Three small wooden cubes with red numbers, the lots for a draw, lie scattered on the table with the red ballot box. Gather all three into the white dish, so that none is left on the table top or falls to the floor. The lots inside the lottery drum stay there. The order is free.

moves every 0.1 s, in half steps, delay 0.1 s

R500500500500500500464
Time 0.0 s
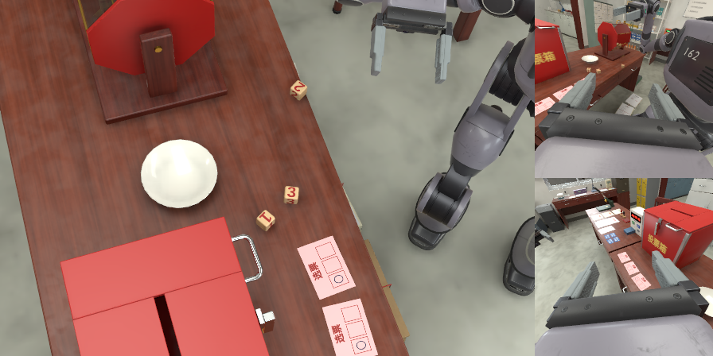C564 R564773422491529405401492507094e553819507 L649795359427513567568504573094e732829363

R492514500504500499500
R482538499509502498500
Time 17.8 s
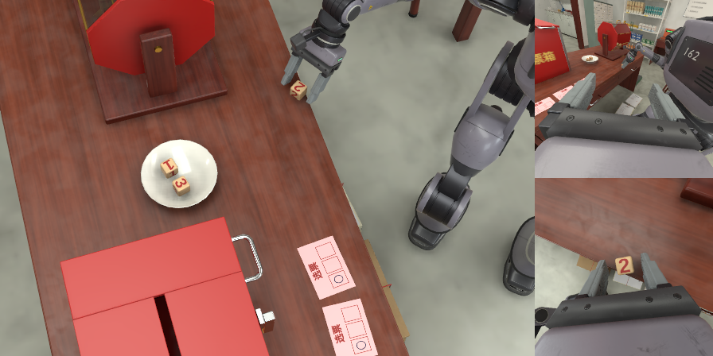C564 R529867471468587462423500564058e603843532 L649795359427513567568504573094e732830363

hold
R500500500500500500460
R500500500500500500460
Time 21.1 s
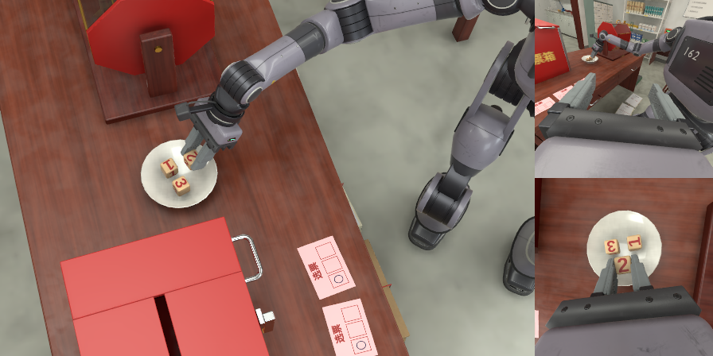C564 R475858425458587473445500584027e551824487 L649795359427513567568504573094e732829363

R494538497
R496530497
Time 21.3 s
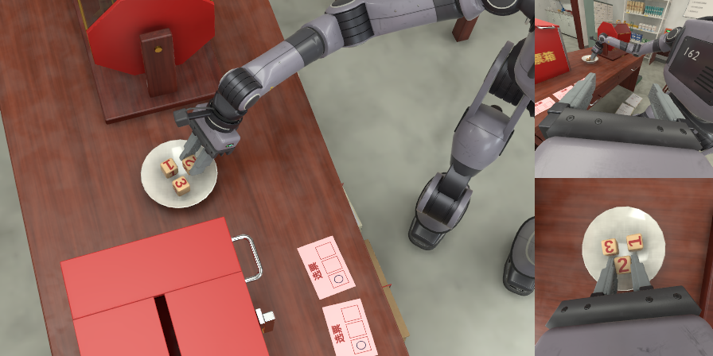C564 R474862424458587473446500584027e552825486 L649795359427513567568504573094e732829363

R498522498
R498510500
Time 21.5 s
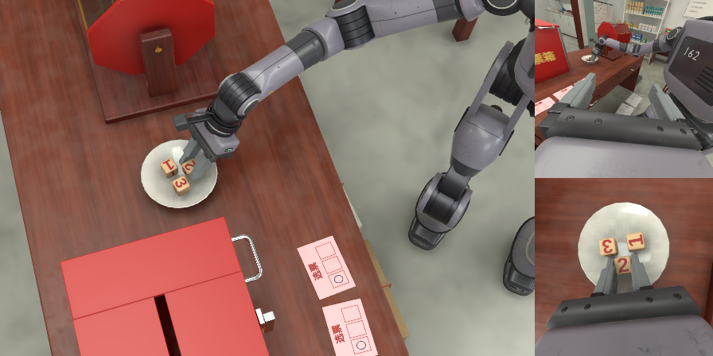C564 R474865424458587473446500584027e552826486 L649795359427513567568504573094e732829363

hold
hold
R500502500500500500511
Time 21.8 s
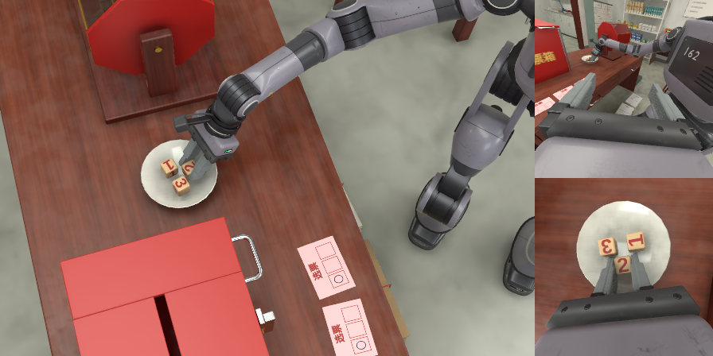C564 R474865424458587473446500584027e552826485 L649795359427513567568504573094e732829363

hold
hold
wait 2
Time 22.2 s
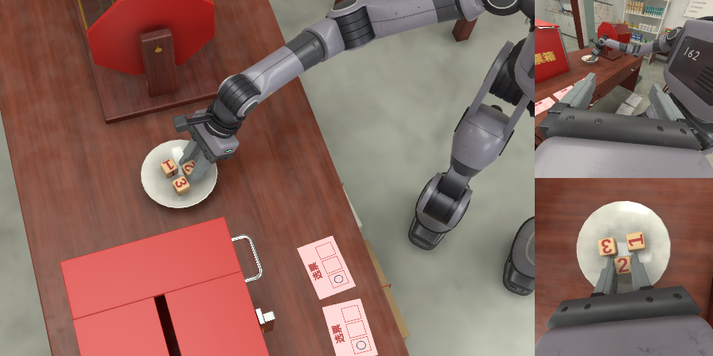C564 R474865424458587473446500584028e552826486 L649795359427513567568504573094e732829363

hold
R504486501
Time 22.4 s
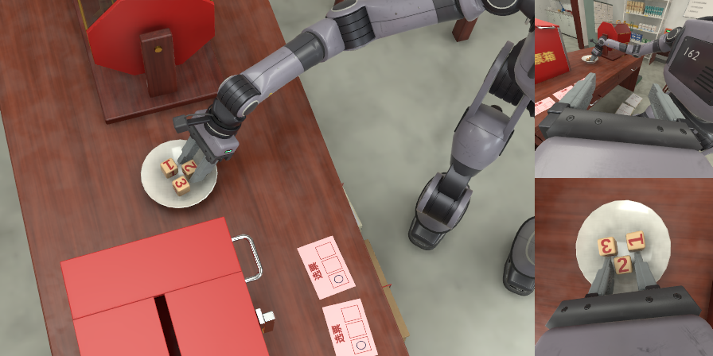C564 R474865424458587473446500584038e552826486 L649795359427513567568504573094e732829363

R509466506
R518444514
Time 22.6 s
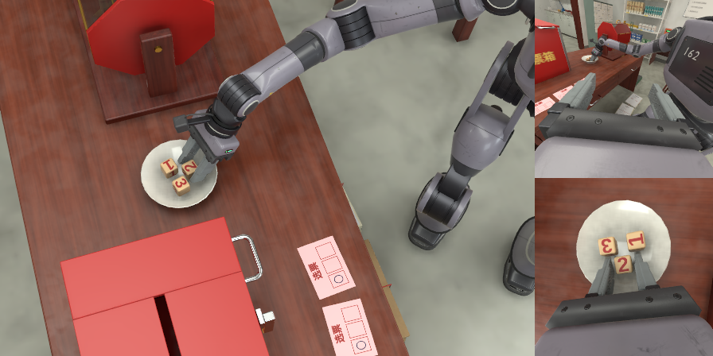C564 R474864424458587473446500584038e552826486 L649795359427513567568504573094e732829363

R529426520e495486536
R540420526e498484544
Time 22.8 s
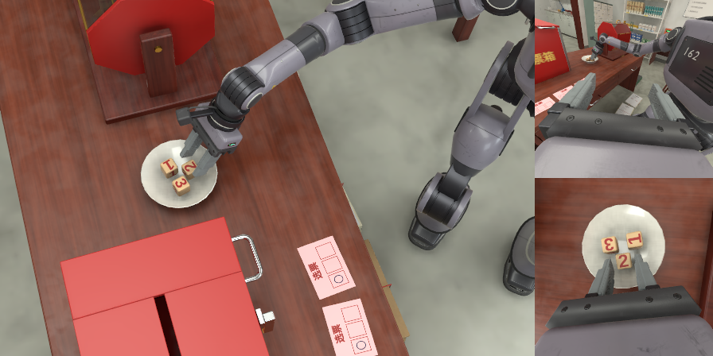C564 R476858426458586473446500584038e552824489 L649795359427513567568504573094e732829363

R549422532e501482551
R553432534e503482551
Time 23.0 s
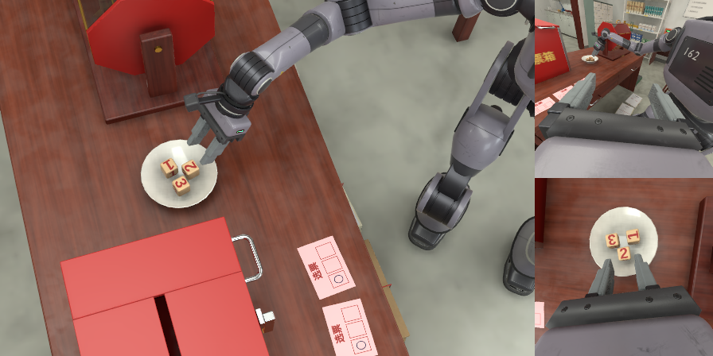C564 R482847429457586473446500584038e551822497 L649794359427513567568504573094e732829363

R553442534e506488546
R545454531
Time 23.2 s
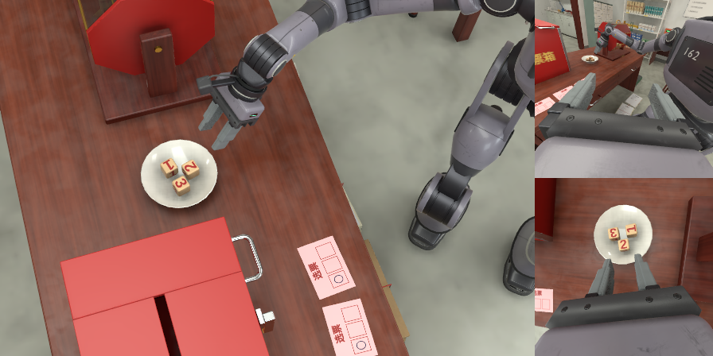C564 R488840433457586473446500584038e552820502 L649795359427513567568504573094e732830363

R532466522
R520480514
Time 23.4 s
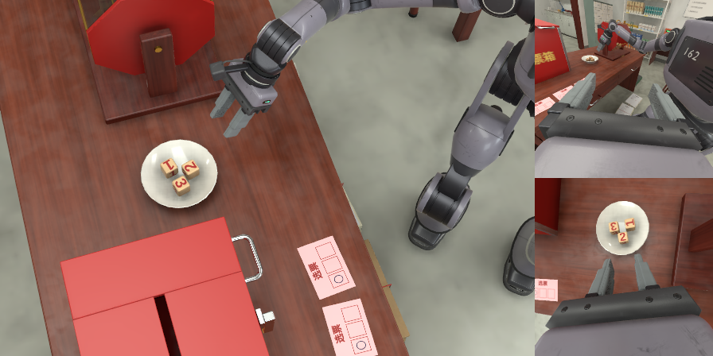C564 R491836435457586473446500584038e552820504 L649795359427513567568504573094e732830363

hold
hold
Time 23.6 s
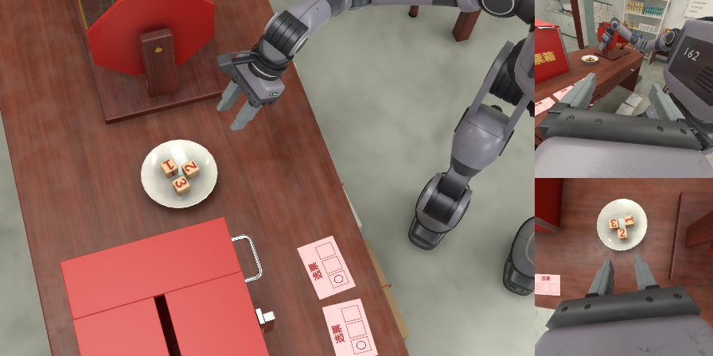C564 R494834437457586473446500584038e553820505 L649794359427513567568504573094e732830363

hold
hold
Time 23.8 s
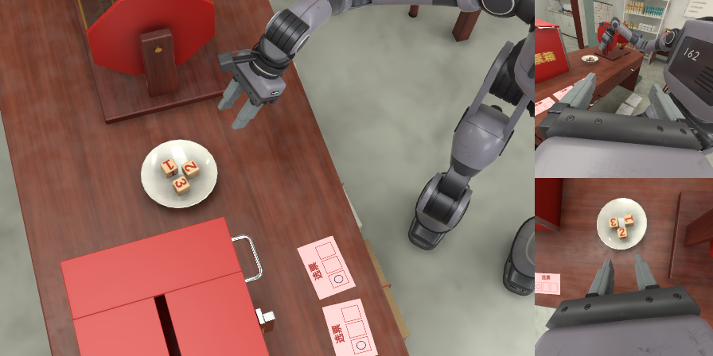C564 R494834437458586473446500584038e553820505 L649794359427513567568504573094e732830363

R502500500
hold
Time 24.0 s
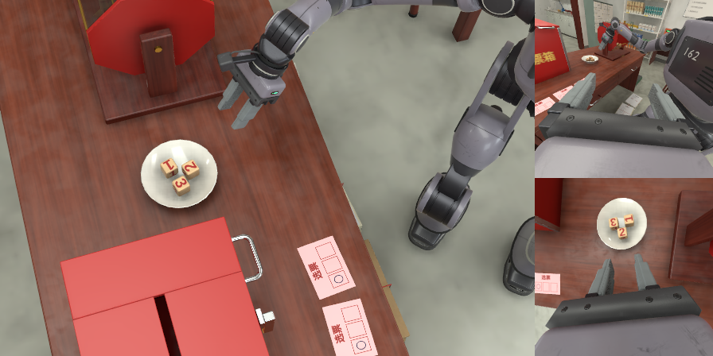C564 R494834437458587473446500584038e553820505 L649794359427513567568504573094e732830363

hold
hold
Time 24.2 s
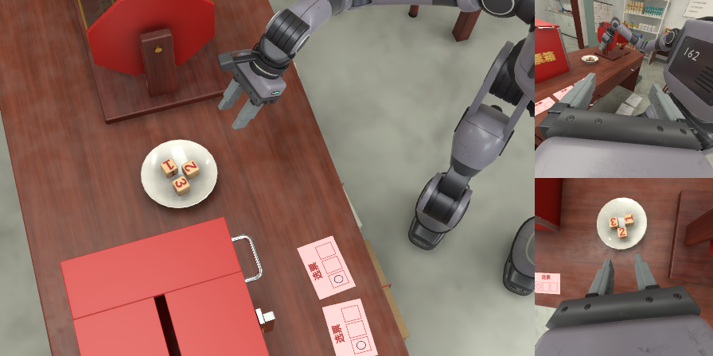C564 R494834437458587473446500584038e553820505 L649794359427513567568504573094e732830363

hold
hold
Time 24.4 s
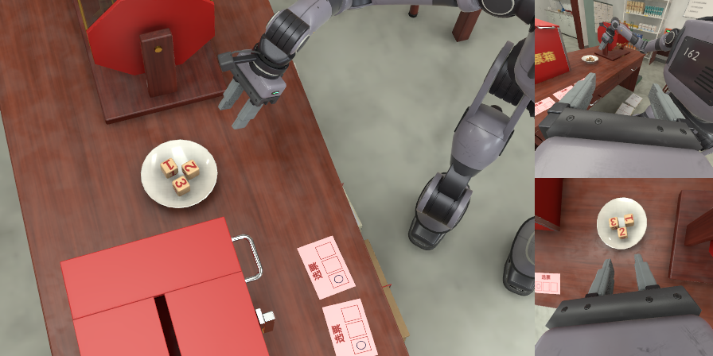C564 R494834437458587473446500584038e553820505 L649795359427513567568504573094e732830363

hold
hold
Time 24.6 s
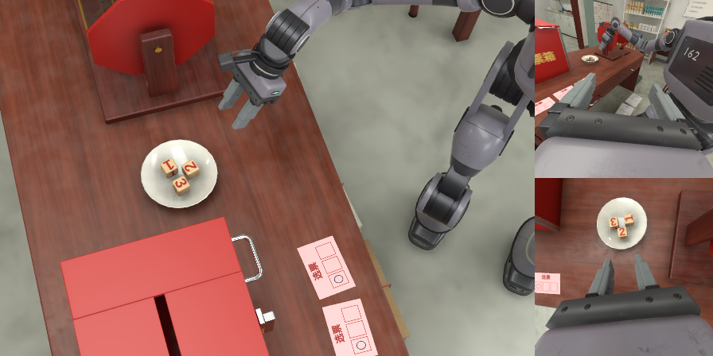C564 R494834437458587473446500584038e553820505 L649795359427513567568504573094e732830363

hold
hold
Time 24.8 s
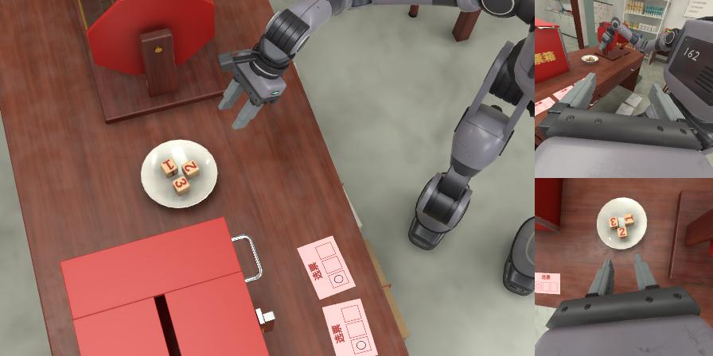C564 R494834437458587473446500584038e553820505 L649795359427513567568504573094e732830363

done
